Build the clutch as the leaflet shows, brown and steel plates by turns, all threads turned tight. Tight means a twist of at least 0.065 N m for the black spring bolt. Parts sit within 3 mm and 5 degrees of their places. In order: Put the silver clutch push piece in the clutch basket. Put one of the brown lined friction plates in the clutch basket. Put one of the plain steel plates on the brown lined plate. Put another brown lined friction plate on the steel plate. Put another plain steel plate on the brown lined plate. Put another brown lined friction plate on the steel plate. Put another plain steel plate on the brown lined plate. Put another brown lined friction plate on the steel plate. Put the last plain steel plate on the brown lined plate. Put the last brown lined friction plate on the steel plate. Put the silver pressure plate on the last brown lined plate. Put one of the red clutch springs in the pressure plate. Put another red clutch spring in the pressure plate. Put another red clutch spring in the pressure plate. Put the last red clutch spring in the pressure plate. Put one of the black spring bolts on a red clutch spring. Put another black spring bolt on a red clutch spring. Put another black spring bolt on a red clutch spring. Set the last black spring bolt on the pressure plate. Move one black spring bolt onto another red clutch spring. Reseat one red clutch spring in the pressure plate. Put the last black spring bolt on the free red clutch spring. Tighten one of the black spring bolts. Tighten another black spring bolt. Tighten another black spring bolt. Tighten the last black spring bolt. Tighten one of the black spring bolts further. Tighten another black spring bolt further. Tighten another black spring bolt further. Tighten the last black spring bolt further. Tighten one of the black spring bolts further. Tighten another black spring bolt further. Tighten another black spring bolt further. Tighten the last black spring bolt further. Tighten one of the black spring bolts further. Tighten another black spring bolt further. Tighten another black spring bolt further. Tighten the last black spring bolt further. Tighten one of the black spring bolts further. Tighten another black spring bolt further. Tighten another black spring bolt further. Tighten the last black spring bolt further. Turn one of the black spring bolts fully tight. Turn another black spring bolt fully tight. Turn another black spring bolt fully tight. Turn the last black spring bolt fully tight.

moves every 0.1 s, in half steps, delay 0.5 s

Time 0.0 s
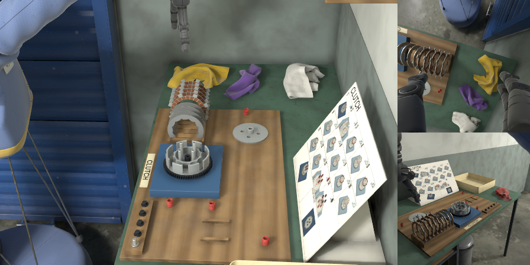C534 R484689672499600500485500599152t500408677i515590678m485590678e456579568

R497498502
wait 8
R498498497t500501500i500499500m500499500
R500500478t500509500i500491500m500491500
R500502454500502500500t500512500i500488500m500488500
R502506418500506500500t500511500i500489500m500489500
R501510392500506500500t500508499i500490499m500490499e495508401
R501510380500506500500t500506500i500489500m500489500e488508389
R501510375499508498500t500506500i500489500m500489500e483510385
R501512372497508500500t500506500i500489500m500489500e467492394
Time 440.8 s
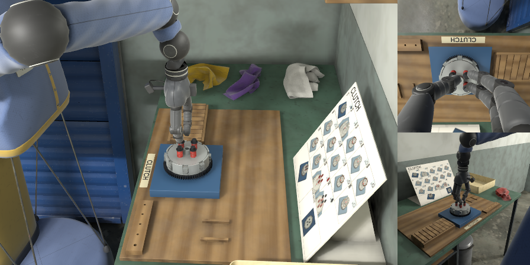C534 R485717571500600500496500600012t500482677i515517678m485516678e427600484

R498496494499402498500e491486501
R499498496500402500500
R499496496500402500500e492488503
R498498494497402500500
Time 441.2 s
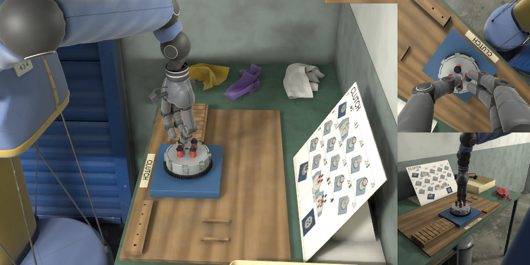C534 R485718569499600500432499573012t500482677i515517678m485516678e425597484

R497496495499402498500e491486504
R497498495500400500500
R497498495500398500500e491484504
R496496498499398498500
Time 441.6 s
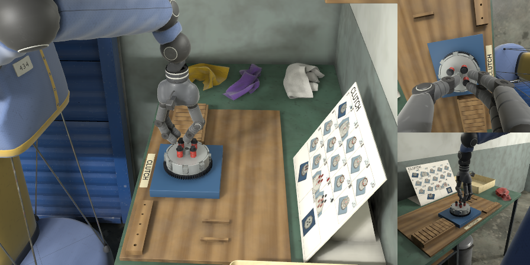C534 R485717567499600501401499512012t500482677i515517678m485516678e424594485

R496496501499398498500
R496500501498398501500e495488506
R496502501498396501500
R496504501500398500500e496486508
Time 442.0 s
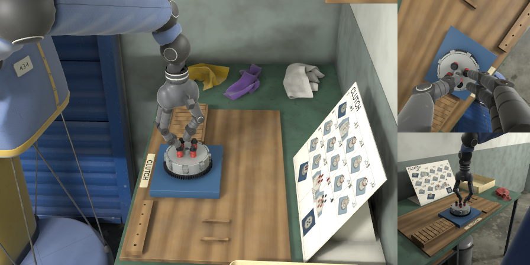C534 R485718566499600500417500444012t500482677i515517678m485516678e422590486

R494508502500400500500
R494512502499400498500t500503500i500497500m500498500
R496512501499398498500t500505500i500496500m500496500e499494508
R496510501500398500500t500505500i500495500e497488509
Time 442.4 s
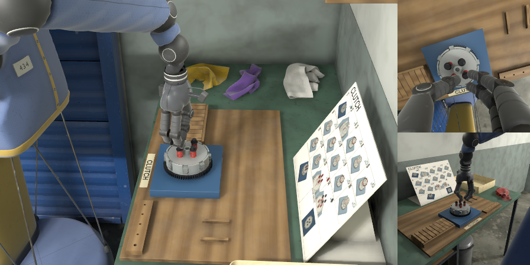C534 R484718565499600500477500403012t500482677i515517678m485516678e420587489

R496506501500420500500t500505500i500495500m500496500
R497502502500460500500t500505500i500495500m500496500
Rt500499500i500495500m500496500
Rt500499500i500495500m500495500
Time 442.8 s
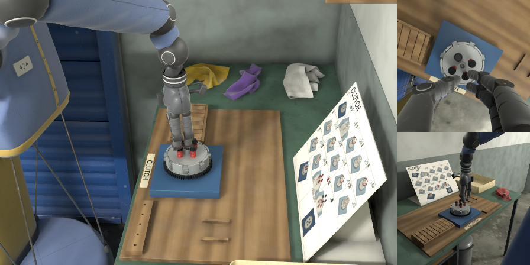C534 R484721565500600500555500416008t500485677i515515678m485515678e420584491

Rt500502499i500499500m500499500
R500498503500522500500t500508497i500497498m500497498
R500496503500560500500t500512496i500495497m500494497
R501496502500590500500t500512496i500494497e506520488
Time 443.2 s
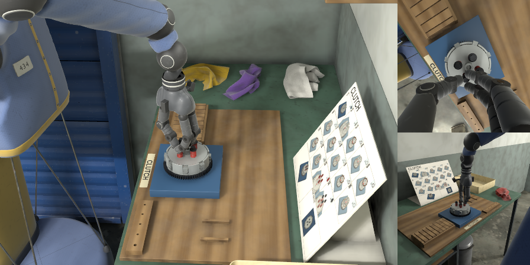C534 R483722565500600500581500442000t500488677i515510678m485512678e420582492

R501496502500600500500t500512495i500493497m500493497
R503496500500602500500i500493496m500492496
R503496500500604500500e506520488
R502496499500604500500
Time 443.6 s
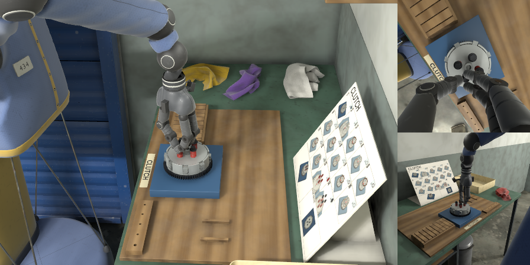C534 R483722565500600500574500433000t500488677i515508678m485510678e420584491

R502496499500602500500
R502494499500602500500e505522487
R500496497500604500500
R499496498500604500500e504520488
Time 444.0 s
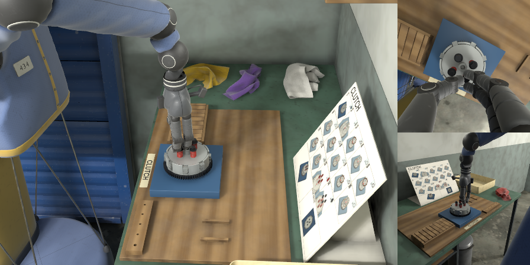C534 R484722565500600500504500400000t500490677i515508678m485510678e422588488

R498494497500604500500
R498494497500602500500e502518489
R496496498500602500500
R496496498500604500500
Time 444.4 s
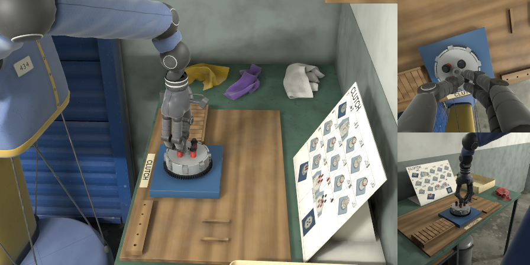C534 R485722565500600500443500418000t500490677i515508677m485510678e423592486

R496494498500602500500e502520489
R494494499500602500500
R494496499500602500500e500516490
R494496499501604502500
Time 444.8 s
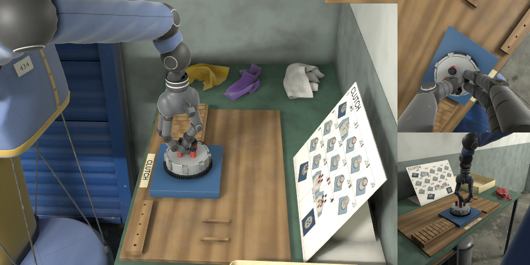C534 R485722564500600501403500477000t500490677i515508677m485510678e423596483

R494494502501602502500
R494494502500600500500e501516492
R494494502500598500500
R495496503500598500500e501514492
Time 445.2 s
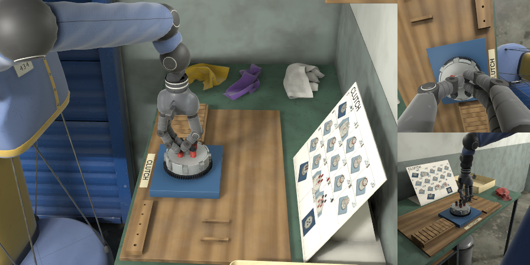C534 R485722563501600501412500548000t500490676i515508677m485510678e423599481

R495496503501598502500
R496496505500600500500e504518492
R496496505500598500500
R497496507500598500500e503514493
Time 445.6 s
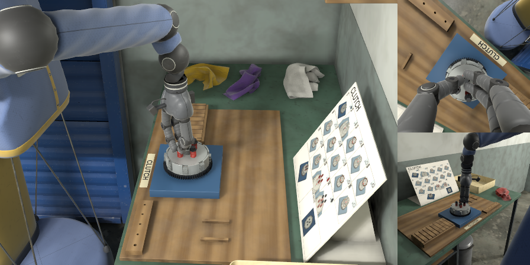C534 R484722562500600500466500594000t500490676i515508677m485511678e423603479

R497496507500598500500
R499496508500598500500e504512495
R500496507502598499500i500498500m500492497
R500496507502598499500t500503497i500503501m500497498e503514493
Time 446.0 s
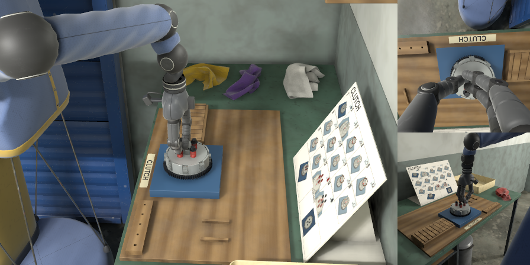C534 R483722563500600500535500593000t500491676i515505675m485511678e424606477

R502496506502594499500t500495500i500510503m500503500
R502490503500536500500t500492500i500513503m500506500
R503484500500462500500t500492501i500515504m500507501e493490500
R502480499499414498500i500514504e487478502
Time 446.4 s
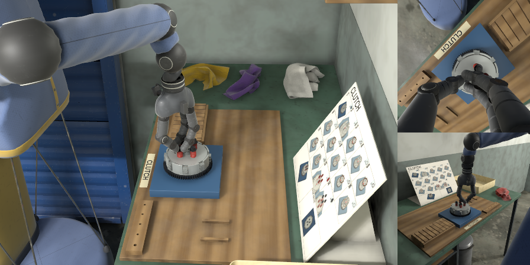C534 R483722563500600500587500548000t500491676i515504675m485511678e425608477

R499482498499400498500i500505501m500502500e488484501
R499484498498400501500i500500499e492490499
R503486500498402501500i500498499e494486502
R504490502500402500500e493484505
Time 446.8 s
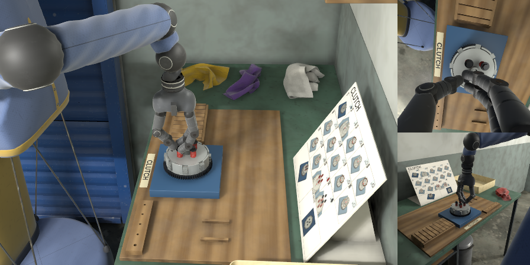C534 R483721564500600500600500509004t500485676i515510677m485514678e425608477

R504494502500402500500i500499500
R507496500499402498500
R510496500499402498500e500490507
R511498502497402500500e502486510
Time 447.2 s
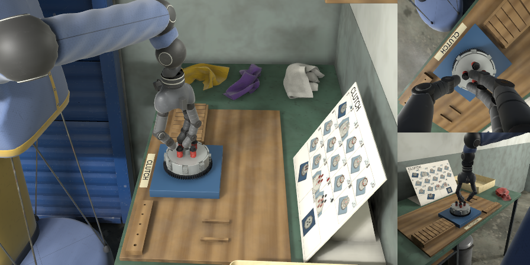C534 R483718563500600500571500571013t500482677i515518678m485517678e423604477

R509498503498402501500e502488510
R512498504500402500500e501490509
R514496502499404498500e502488510
R512496504499402498500e504488512
